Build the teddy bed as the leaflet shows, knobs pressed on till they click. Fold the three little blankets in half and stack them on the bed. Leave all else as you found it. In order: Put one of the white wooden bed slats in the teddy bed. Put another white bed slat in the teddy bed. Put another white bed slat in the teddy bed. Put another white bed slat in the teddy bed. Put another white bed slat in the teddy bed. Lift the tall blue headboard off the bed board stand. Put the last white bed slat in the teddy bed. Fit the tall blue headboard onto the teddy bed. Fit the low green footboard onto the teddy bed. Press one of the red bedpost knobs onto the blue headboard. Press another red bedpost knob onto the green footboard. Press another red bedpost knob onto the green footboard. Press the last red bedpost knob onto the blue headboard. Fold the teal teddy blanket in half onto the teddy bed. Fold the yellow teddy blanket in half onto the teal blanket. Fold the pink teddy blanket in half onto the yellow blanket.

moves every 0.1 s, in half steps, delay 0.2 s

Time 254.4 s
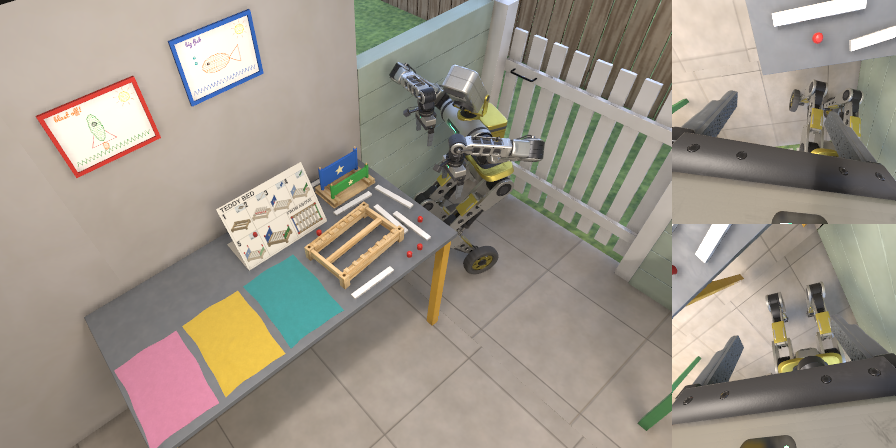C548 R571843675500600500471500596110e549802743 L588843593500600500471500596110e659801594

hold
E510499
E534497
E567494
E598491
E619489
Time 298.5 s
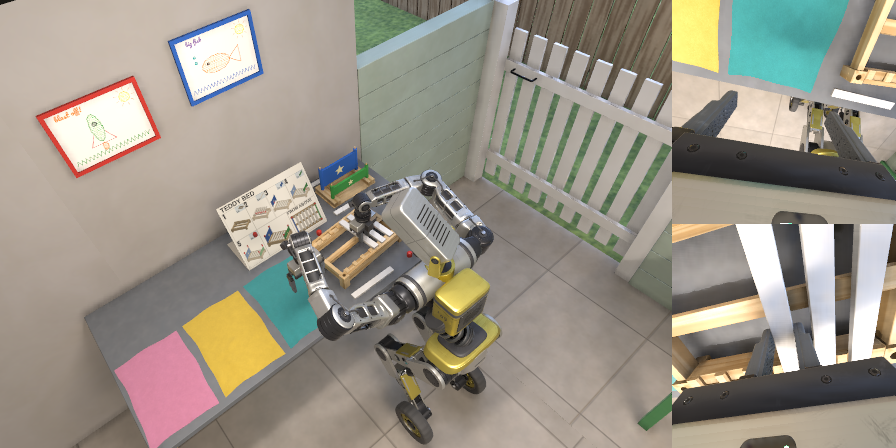C548 R498884564500600500572500570025e565832589 L447843485500600500578500562110e474801419

R502508499
hold
hold
R500500500500500500510
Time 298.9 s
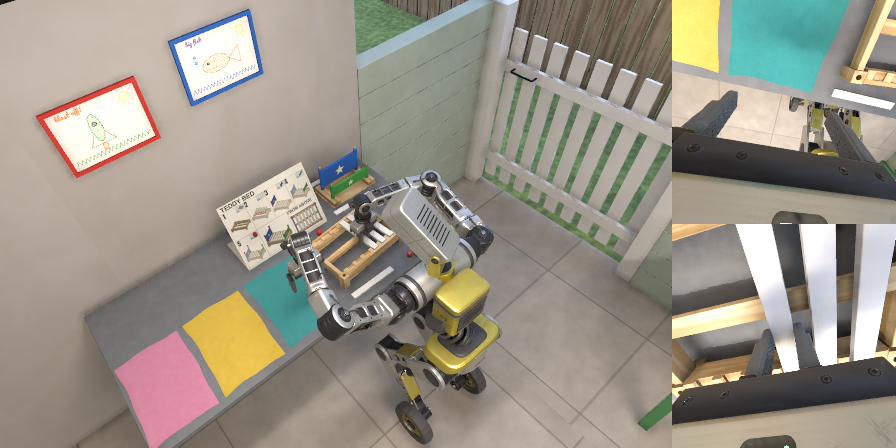C548 R498886564500600500572500570025e566832589 L447843485500600500578500562110e474801419

hold
hold
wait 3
R500490500
R499478498
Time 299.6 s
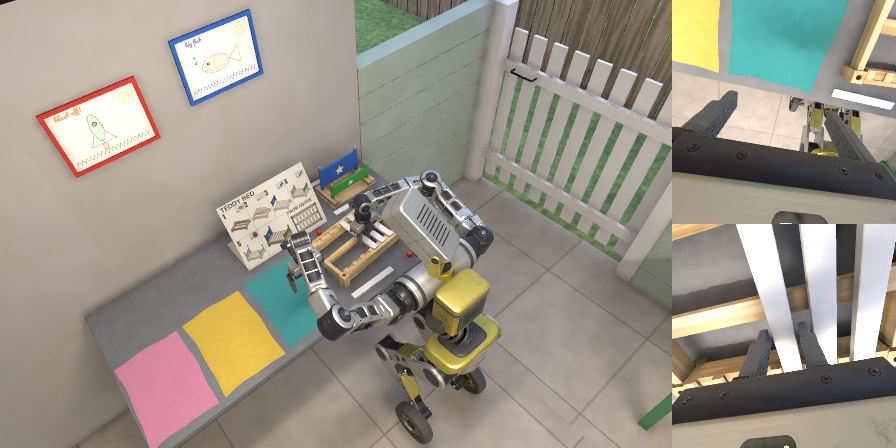C548 R498886564500600500572500570035e566833589 L447843485500600500578500562110e474801419

R500464496
R502456492501498502500
R506466486500486500500
R509484482500474500500
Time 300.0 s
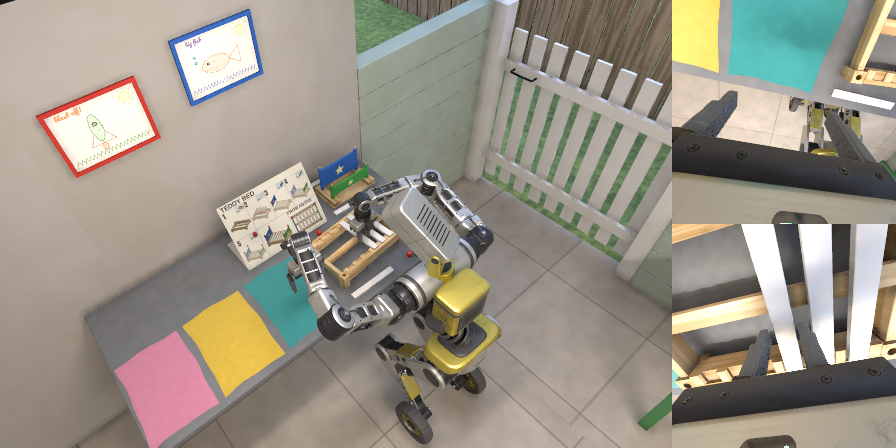C548 R498881564500600500572500570035e565831589 L447843485500600500578500562110e474801419

R507494476500468500500
R508498473500468500500e498494496
R509502470500468500500
R511502469500468500500
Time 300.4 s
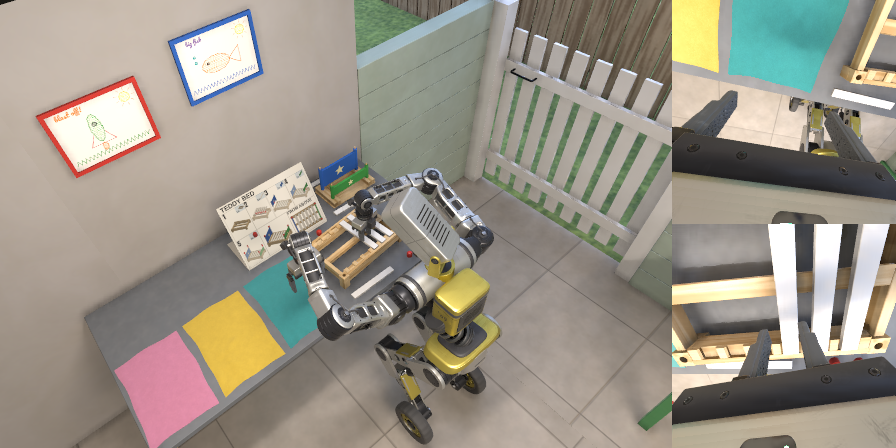C548 R500876560500600500559500581035e566829588 L447843485500600500578500562110e474801419

R511502469500466500500
R509502470500466500500
R509500470499468498500
R509500470499468498500
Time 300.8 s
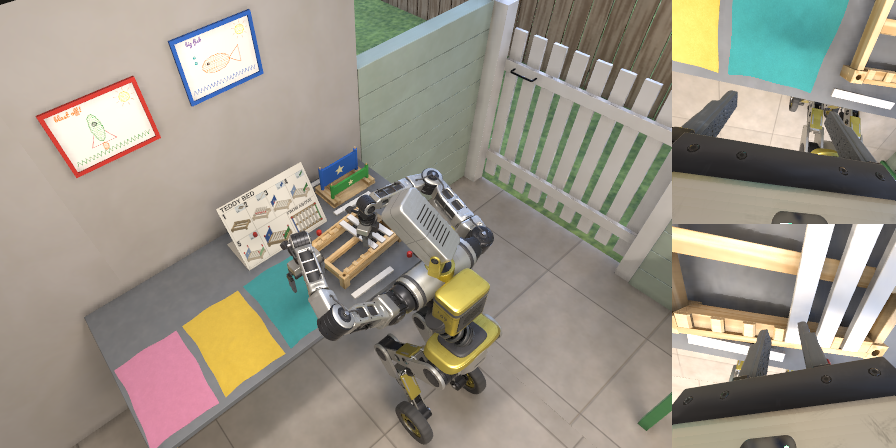C548 R502876553500600500537500593035e565828588 L447843485500600500578500562110e474801420

R511502469500468500500
R512500471500468500500
R512500471500468500500
R509502470500468500500
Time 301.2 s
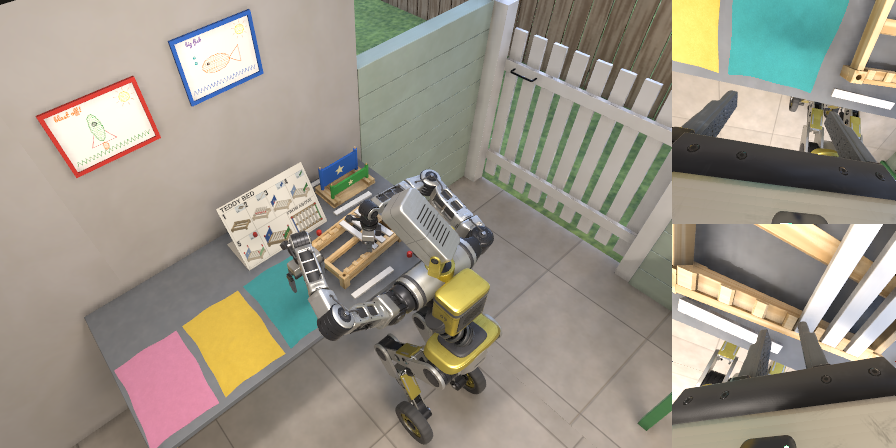C548 R504877546500600500512500599035e563829587 L447843485500600500578500562110e474801420

R509502470500468500500e492498493
R511500469500466500500e492496493
R511500469500466500500e489500492
R509502470497468499500e490504494
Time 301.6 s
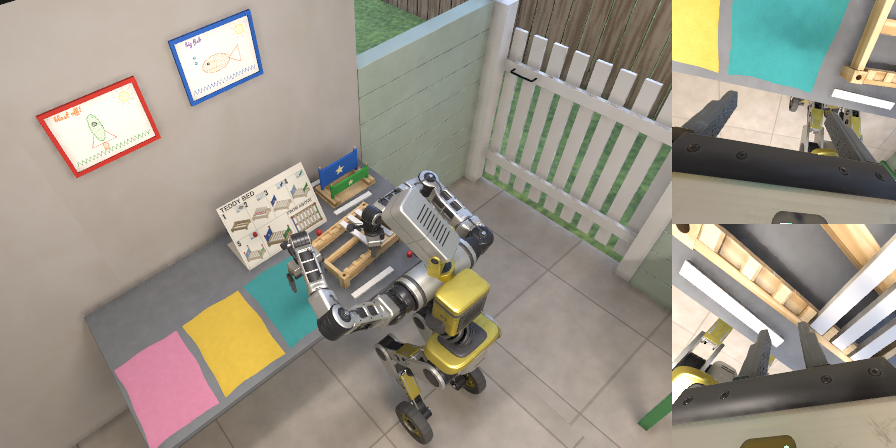C548 R506877540500600500487500599035e562829586 L447843485500600500578500562110e474801420

R509502470499468498500
R510502472500468500500
R509504475500468500500
R507510476500468500500
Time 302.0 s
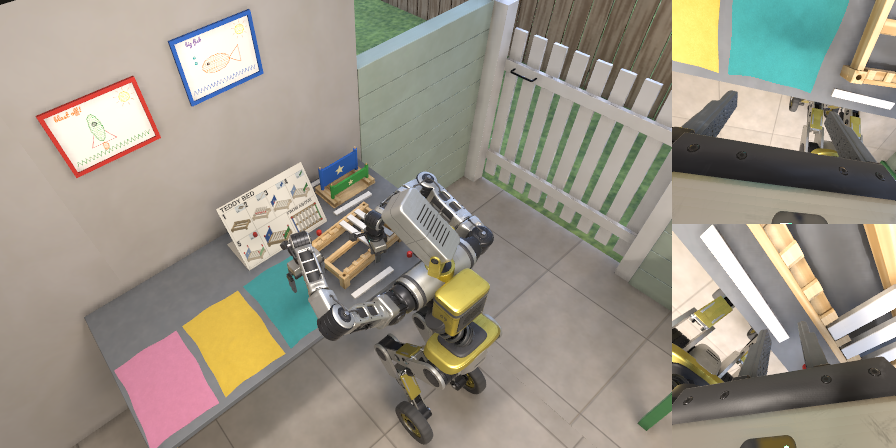C548 R509877533500600500462500592035e559830584 L447843485500600500578500562110e474801420

R507522476500474500500
R508536477500480500500
R506554486
R502566495
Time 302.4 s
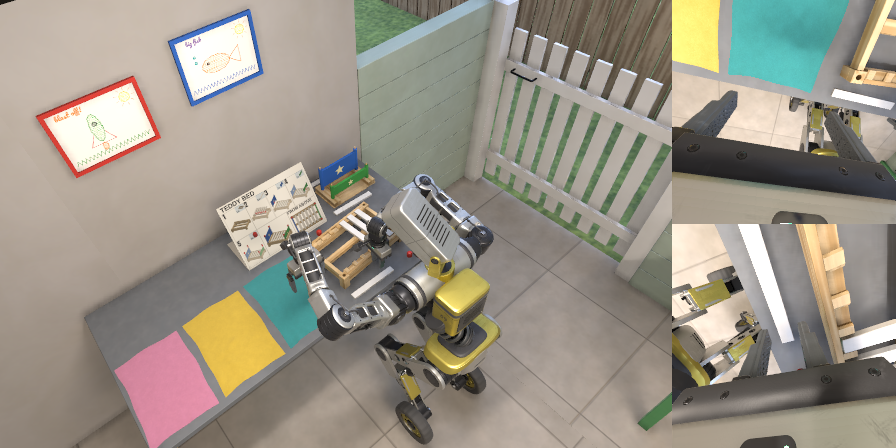C548 R511880527500600500442500581035e557832582 L447843485500600500578500562110e474801420

R500560500
R500548500
R500538500
R500532500
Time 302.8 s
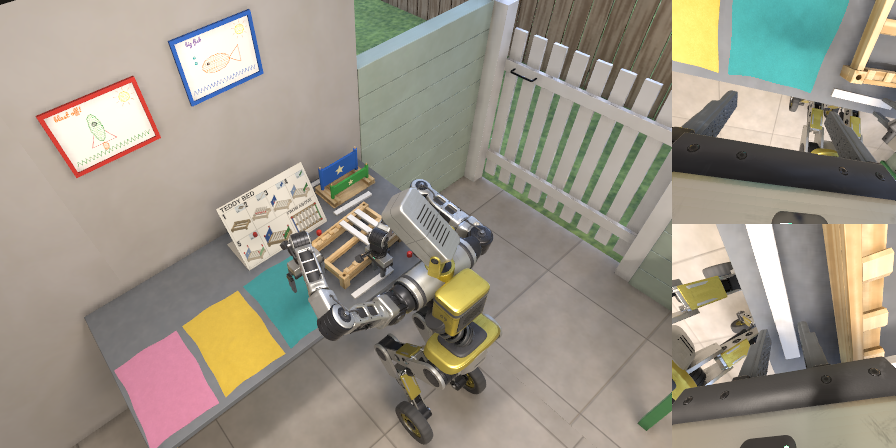C548 R511893526500600500438500578035e555839583 L447843485500600500578500562110e474801420

R500526500
R502520499
R500510500500498500500e500498500
R500504500
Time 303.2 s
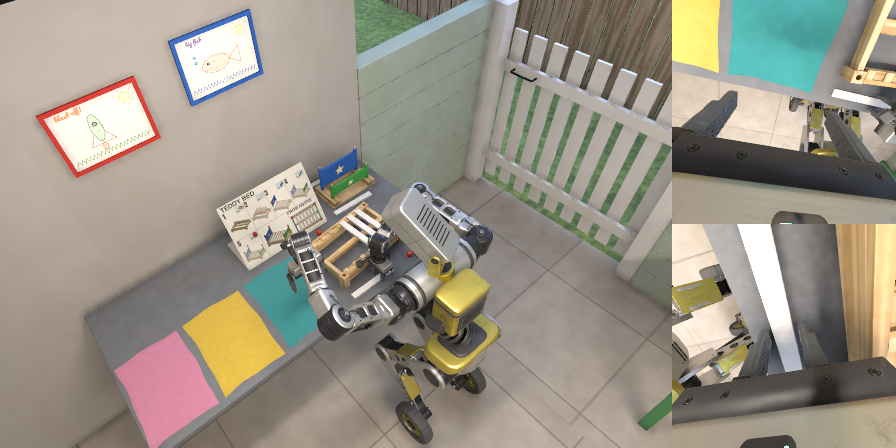C548 R511900526500600500438500579035e555843583 L447843485500600500578500562110e474801420

hold
R500500500
R500498500500500500494
hold
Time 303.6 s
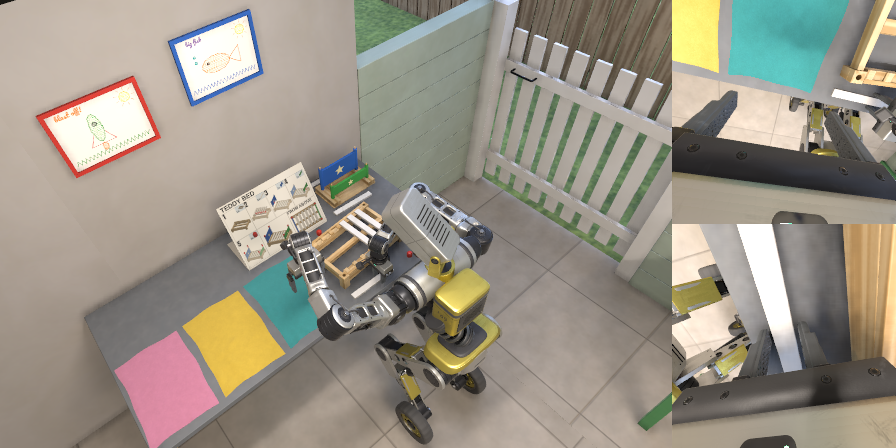C548 R511902525500600500437500578035e555843583 L447843485500600500578500562110e474801419

R500500500500500500494
hold
R500500500500500500494
hold
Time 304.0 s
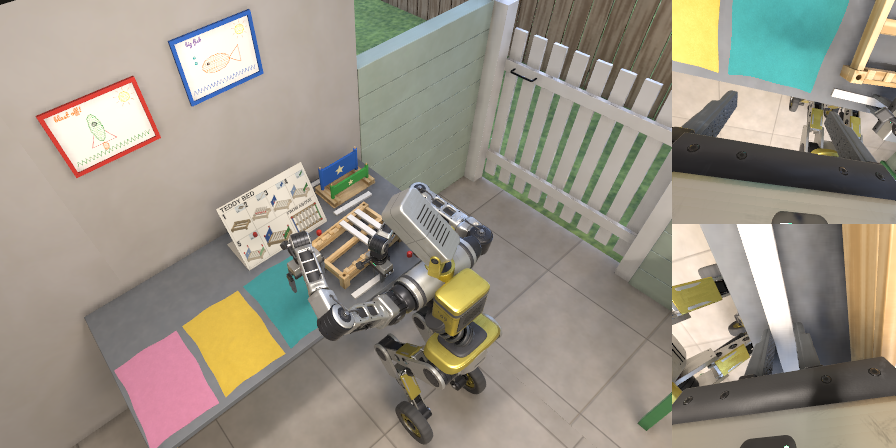C548 R511901525500600500437500578025e555842583 L447843485500600500578500562110e474801419

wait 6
R500490500
R500478500
R498462501
R500446500
R500430500
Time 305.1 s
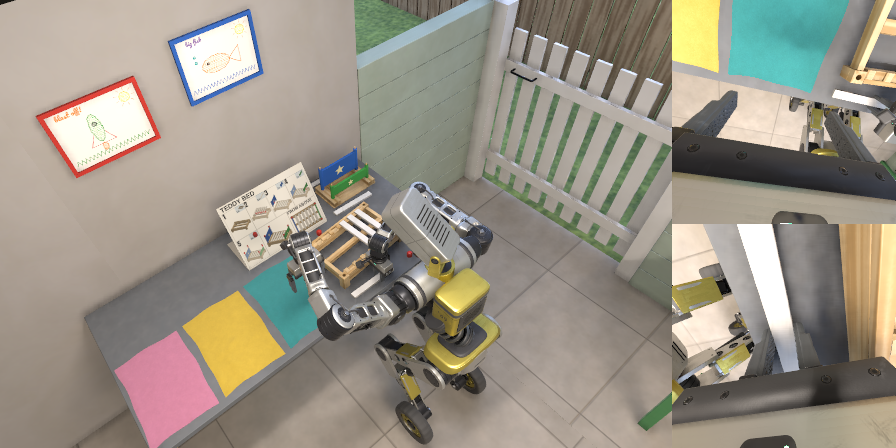C548 R511899525500600500437500578025e555841583 L447843485500600500578500562110e474801419

R499422503500502500500
R495430507500506500500
R491444514500512500500
R487466518500522500500
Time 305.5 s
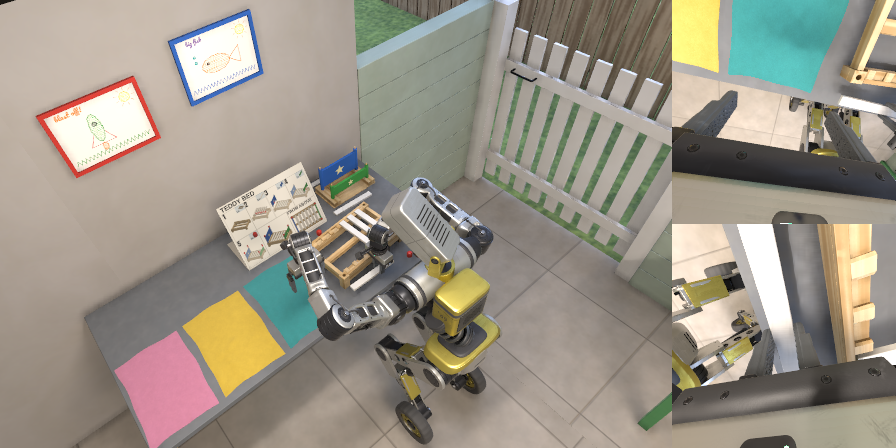C548 R511884526500600500438500578025e556834582 L447843485500600500578500562110e474801419

R487484518500530500500
R485494519500534500500e508488502
R484498522500534500500
R484500525500532500500
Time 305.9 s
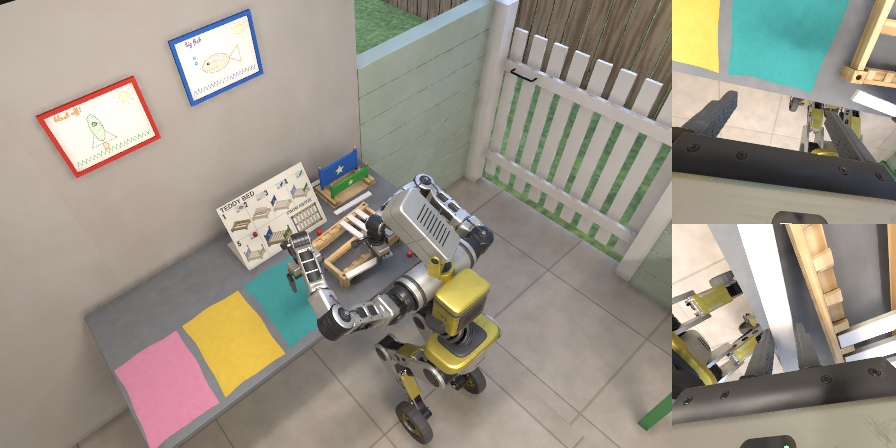C548 R509876529500600500451500587025e557830582 L447843485500600500578500562110e474801419

R482500525500532500500
R482498525501534502500
R484498525501532502500
R484500525500532500500
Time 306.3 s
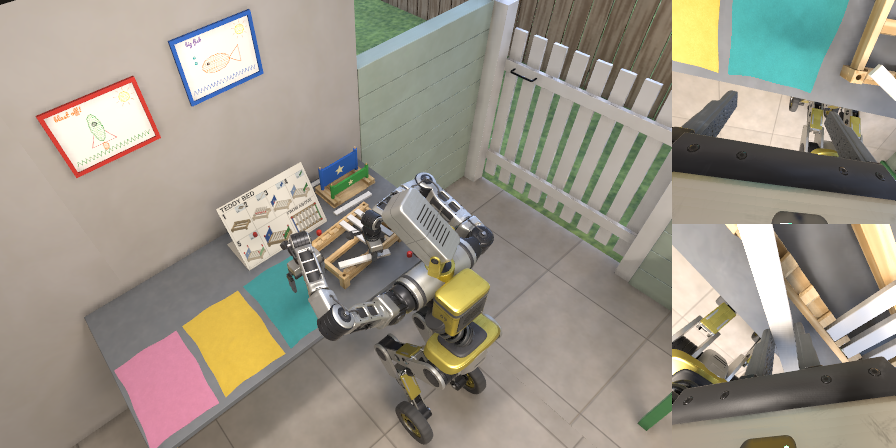C548 R505876534500600500475500597025e558829583 L447843485500600500578500562110e474801420

R483500523500534500500
R484498522500532500500
R484498525500532500500
R484500525500534500500
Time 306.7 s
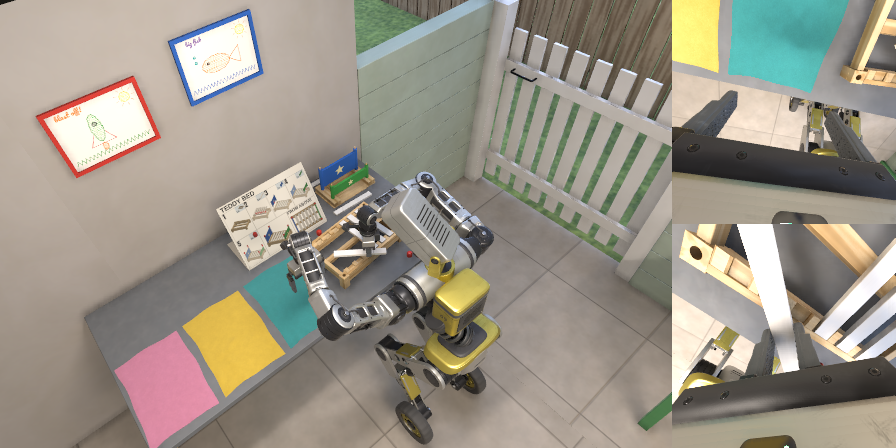C548 R501876540500600500501500600025e559828583 L447843485500600500578500562110e474801420

R483500523500532500500e501492497
R483498523501532502500
R484498525501534502500
R484500525500534500500
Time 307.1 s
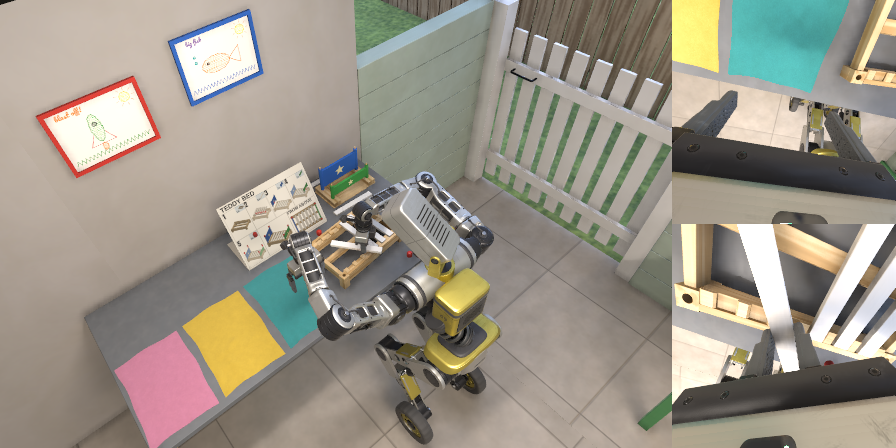C548 R498875545500600500526500597025e559828583 L447843485500600500578500562110e474801420

R484500525500532500500
R484500525500532500500
R484500525500532500500
R486500521500530500500
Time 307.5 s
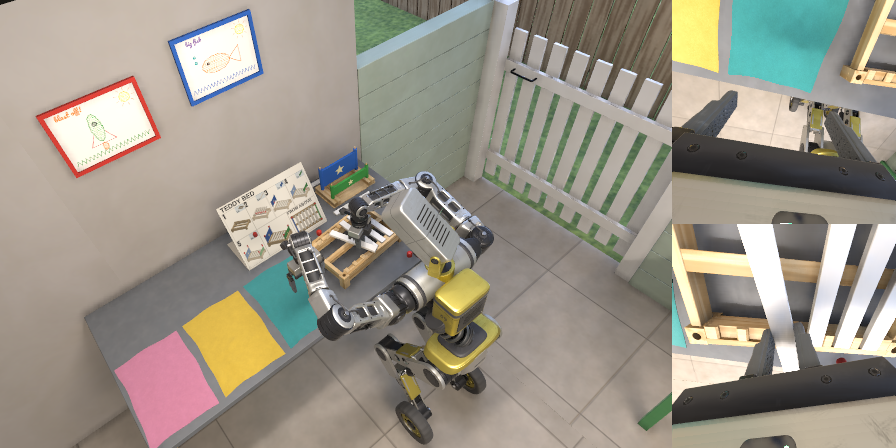C548 R494875551500600500550500587025e558827582 L447843485500600500578500562110e474801420

R489504517501526502500
R490514512501518502500
R493524508500510500500
R496526505e498506501
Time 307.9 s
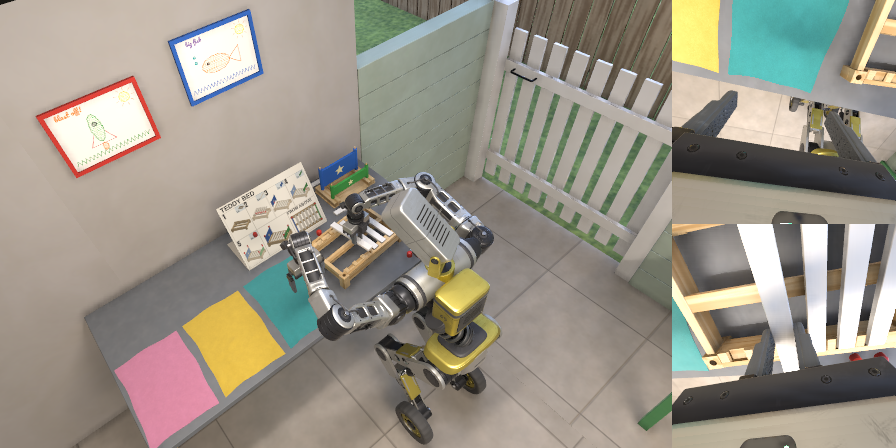C548 R491875555500600500568500573025e558828582 L447843485500600500578500562110e474801420

R499520503
R500510500500500500500
hold
hold
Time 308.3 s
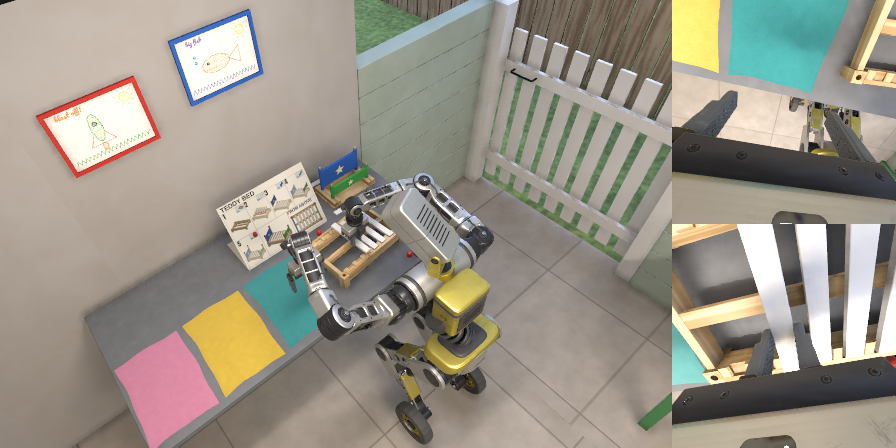C548 R490880556500600500572500570025e557829582 L447843485500600500578500562110e474801420

hold
R502504499
R502508499
R502510499
R500510500
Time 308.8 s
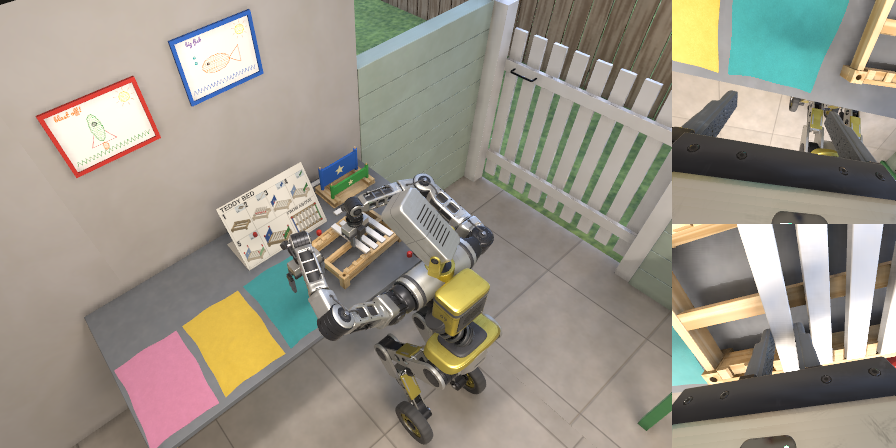C548 R490881556500600500572500570025e557830582 L447843485500600500578500562110e474801420

R500510500
R500510500
R500510500
R500508500
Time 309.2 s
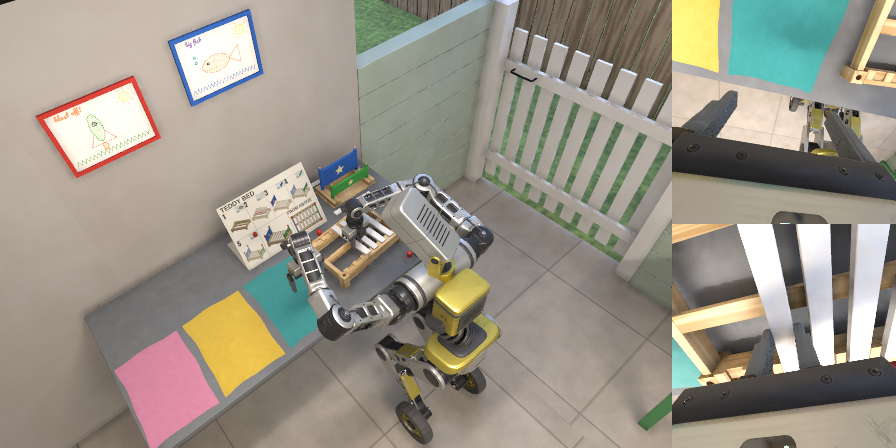C548 R490884556500600500572500570025e557831583 L447843485500600500578500562110e474801420

hold
hold
R500500500
hold
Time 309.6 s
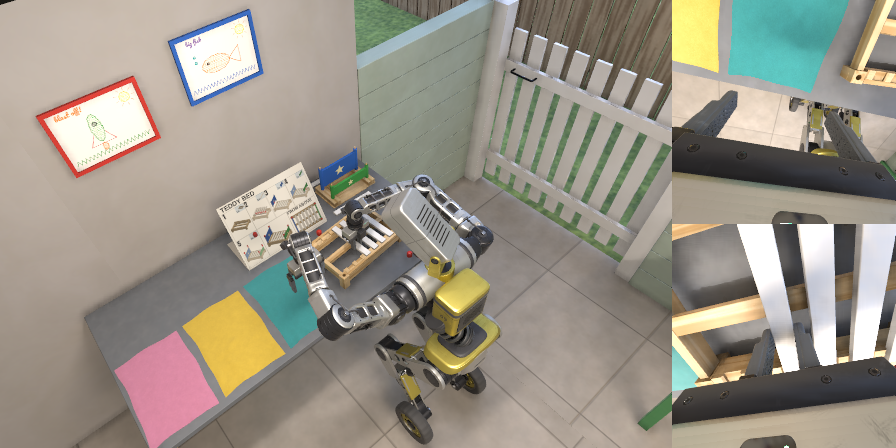C548 R490885556500600500572500570025e557832583 L447843485500600500578500562110e474801420

R500500500500500500510
hold
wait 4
R500490500
R500478500
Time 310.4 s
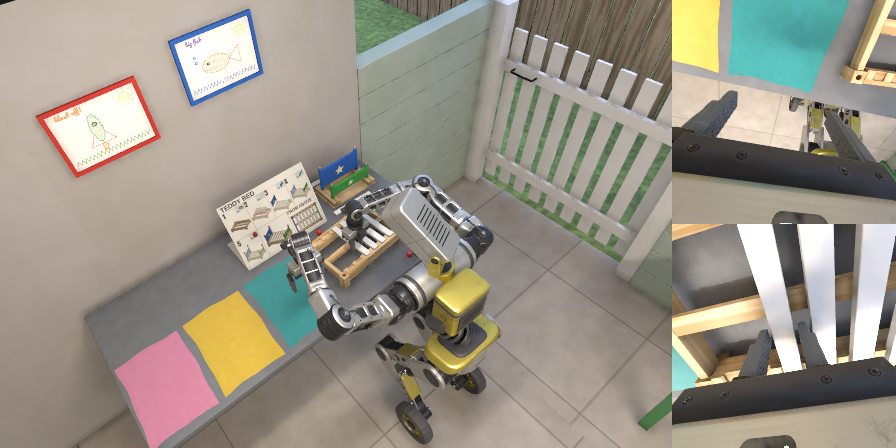C548 R490885556500600500572500570035e557832583 L447843485500600500578500562110e474801420

R501464502
R507452505
R519446515500496500500
R532444526500490500500
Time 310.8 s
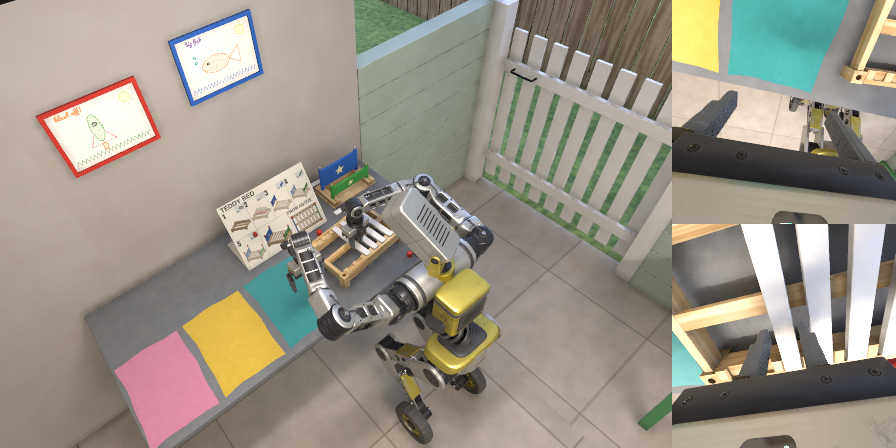C548 R490881556500600500572500570035e557830582 L447843485500600500578500562110e474801420

R537454528500488500500e536476517
R534464525500490500500e533478514
R525476518
R515486510500496500500
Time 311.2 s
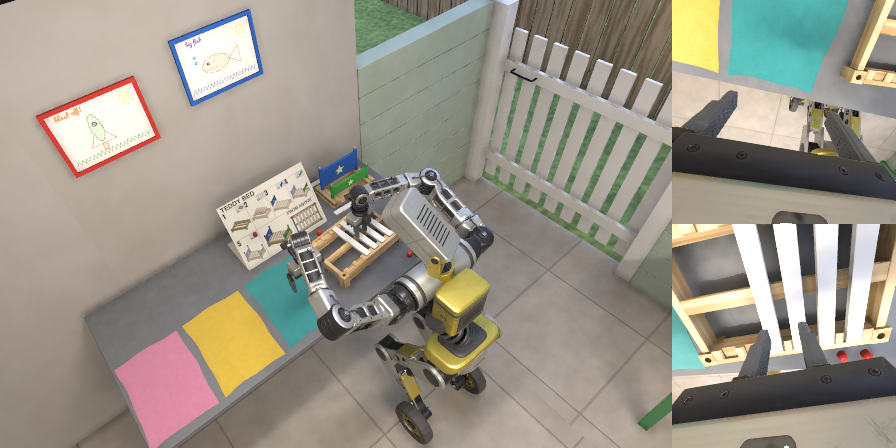C548 R496869561499600500567501574035e564825585 L447843485500600500578500562110e474801420

R506494506
R501498502
hold
hold
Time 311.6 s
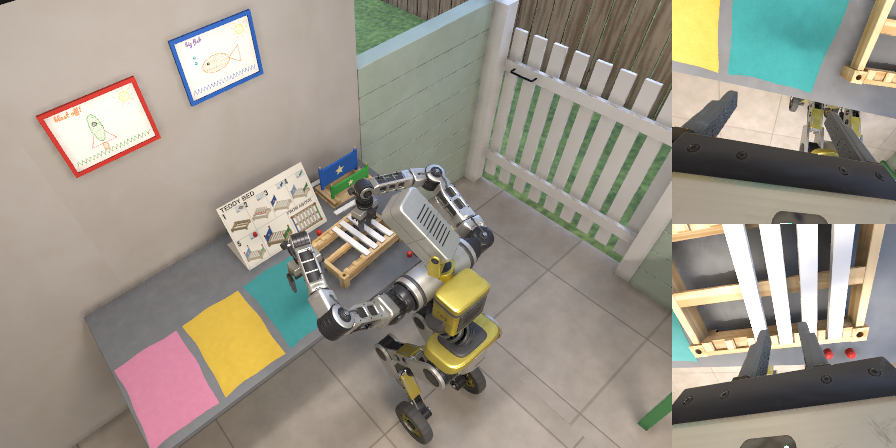C548 R500865564499600500565501576035e567823587 L447843485500600500578500562110e474801419

hold
B501500501
B502500503
B503500504
B504500505
B505500507
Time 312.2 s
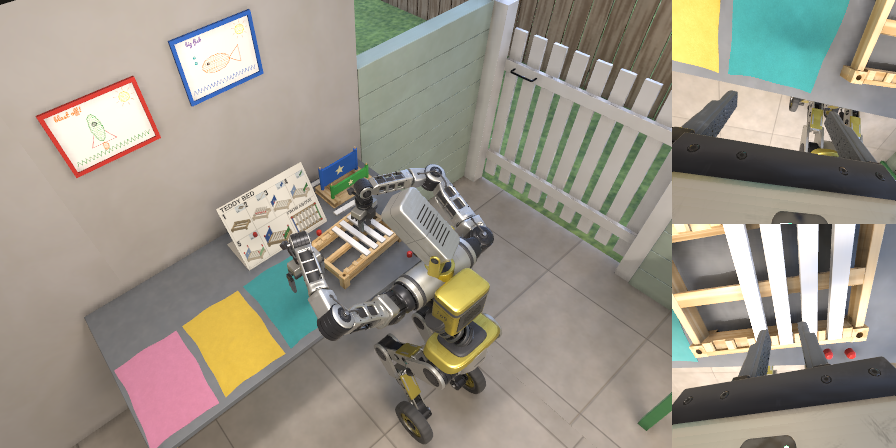C548 R499865564499600500565501576035e567823587 L447843485500600500578500563110e474801419

B506500508
B507500509
B507500510
B508500511
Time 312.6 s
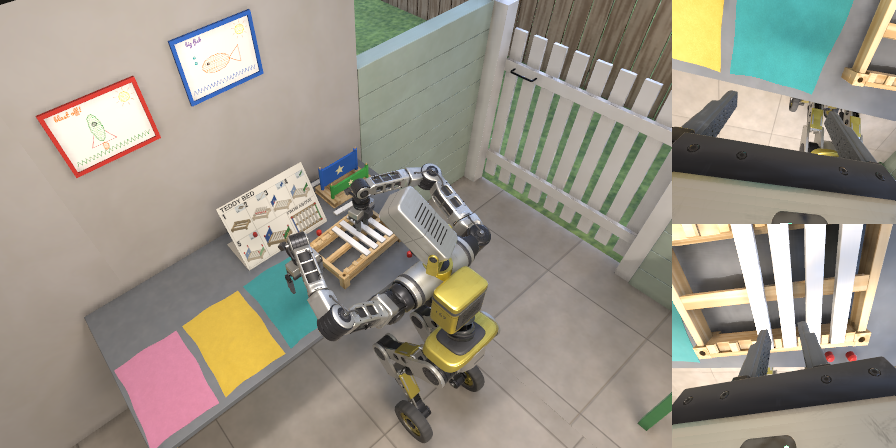C548 R496865564499600500563501578035e563823589 L446843484500600500577500564110e474801419

B509500511
B509500512
B509500513
B510500513
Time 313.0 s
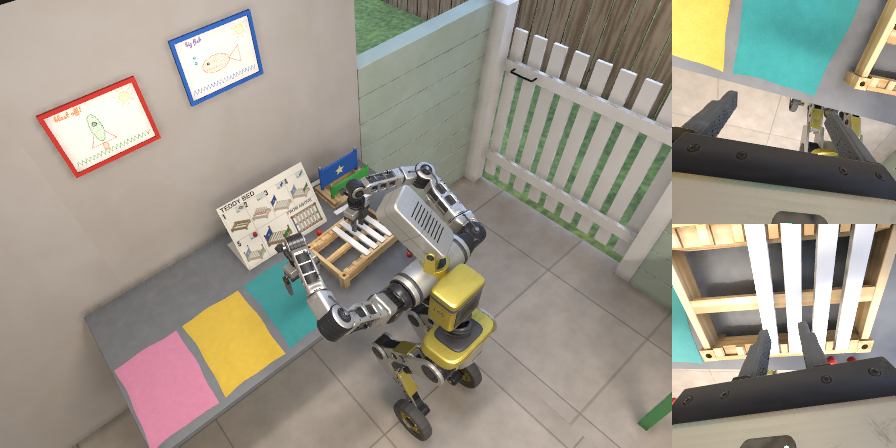C548 R491865565499600500560501580035e557823591 L443843483500600500575500567110e474801419

B511500514
B511500514
B510501514
B510501514
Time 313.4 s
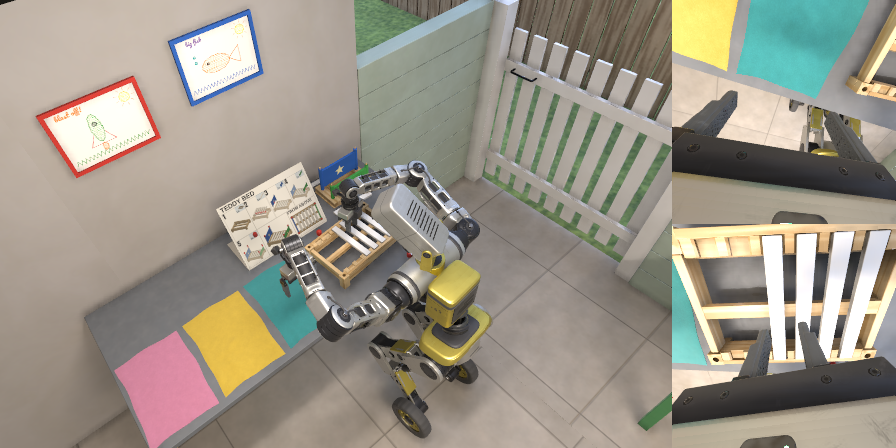C548 R485865565500600500557501582035e550823594 L441843481500600500572500570110e474801419

B510500513
B510500513
B509500513
B509500512
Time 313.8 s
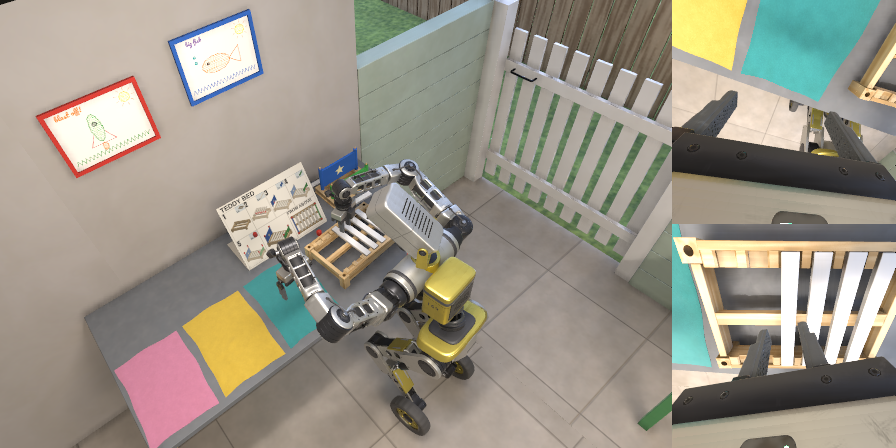C548 R479865565500600500553501585035e542823597 L438843479500600500569500573110e474801418

B509500511
B508500510
B507500510
B506500509
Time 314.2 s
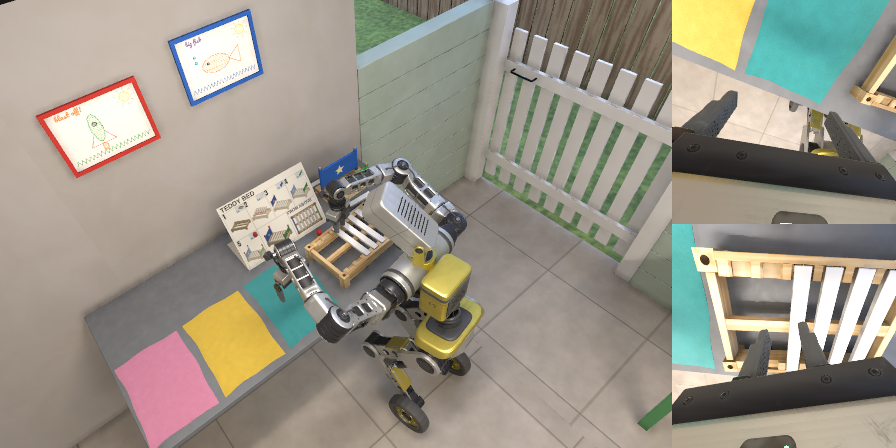C548 R473865565500600500550501587035e535823599 L435843478500600500566500575110e474801418

B505500507
B504500506
B504500505
B503500503
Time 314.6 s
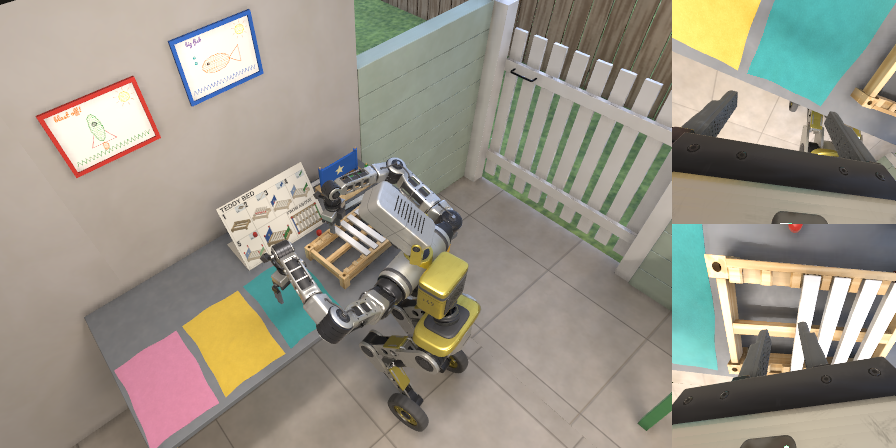C548 R469865564500600500548501588035e531823600 L434843476500600500564500577110e474801417

B502500502
hold
hold
hold
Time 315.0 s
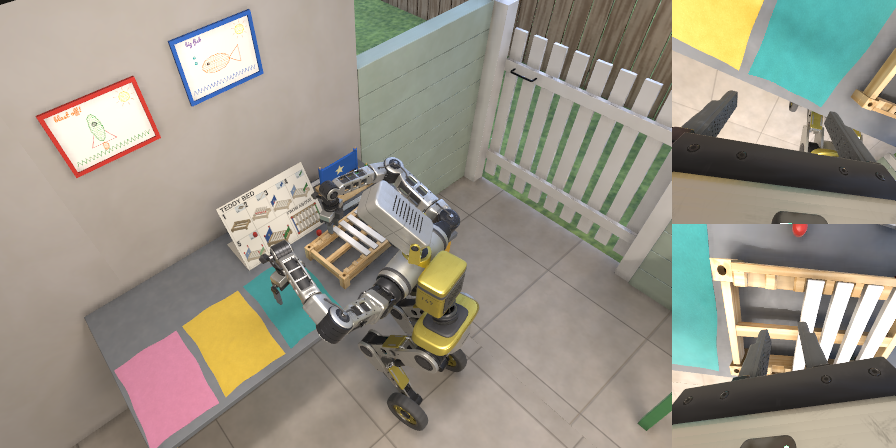C548 R467865564500600500547501588035e528823601 L433843476500600500563500578110e474801417

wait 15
E492501
E468503
E436507
E405510
E386512
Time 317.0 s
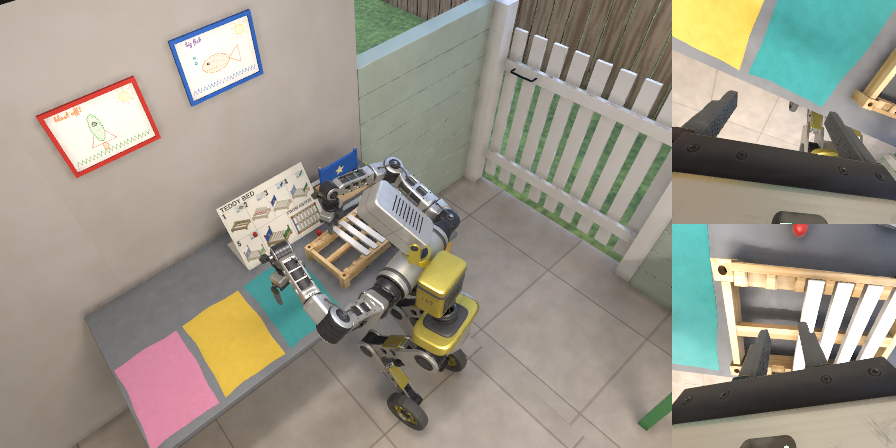C548 R467865564500600500547501588035e528823601 L433843476500600500563500578110e474801417

E384512
E400511
E431507
hold
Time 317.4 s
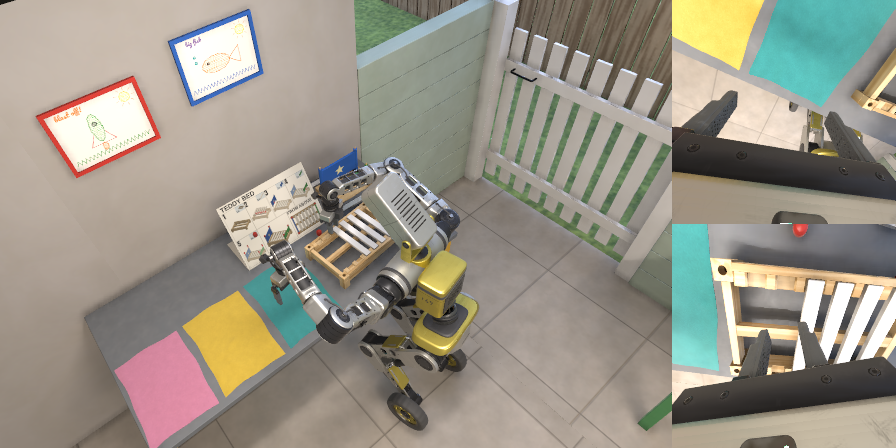C548 R467865564500600500547501588035e528823601 L433843476500600500563500578110e474801417

hold
hold
hold
hold
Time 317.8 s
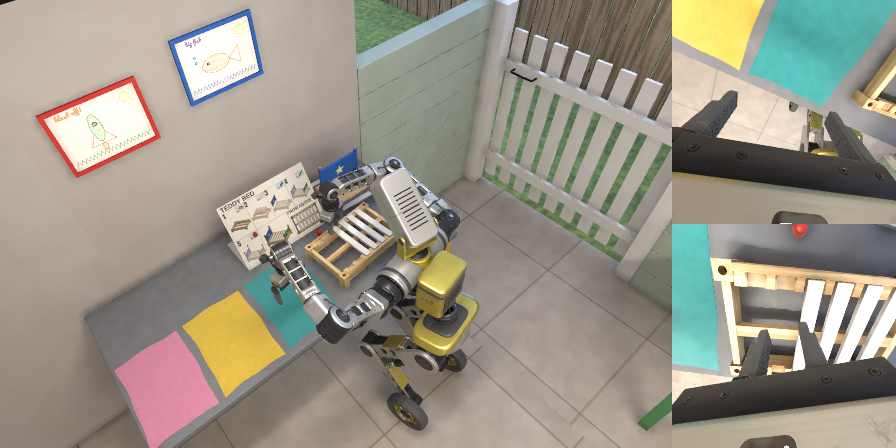C548 R467865564500600500547501588035e528823601 L433843476500600500563500578110e474801417

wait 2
R504500509500496500500
R507502519500492500500
R513504532500486500500
R516504546500480500500
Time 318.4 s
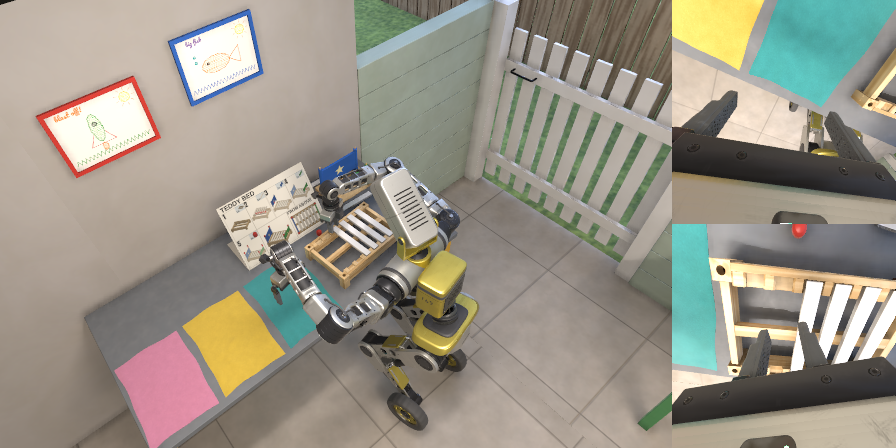C548 R468865565500600500545501589035e529823601 L433843476500600500563500578110e474801417

R520504558500474500500
R525504568500470500500
R526506574500468500500
R526506574500468500500
